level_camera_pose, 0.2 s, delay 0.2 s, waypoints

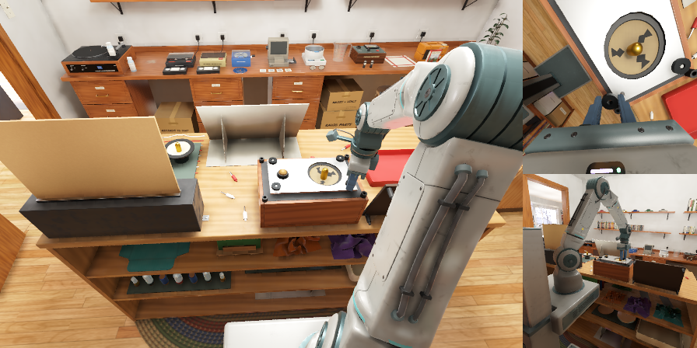R 269 545 516, 0 100 1, 37 -1 93, 29. Base. Head -3 45. Camera 736, 0 70 71, 100 0 0
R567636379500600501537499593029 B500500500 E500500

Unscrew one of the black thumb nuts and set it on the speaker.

R566636376501600501595499530000 E501500
